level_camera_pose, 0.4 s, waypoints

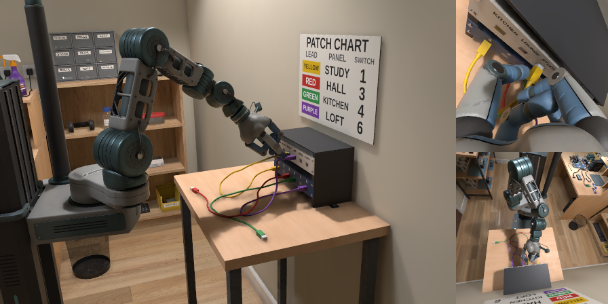R 146 394 1219, 68 73 4, 21 -15 -97, 18, tips 0 -18 158, -15 0 129, 0 18 158, 23 0 97. Base. Camera 1372, -1 30 95, 100 4 0
R537599555568573504521485403018t500500500i500500500m500500500r500500500 B500500500

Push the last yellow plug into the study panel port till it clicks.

R533599553563574521531500405018i497500497r501500502
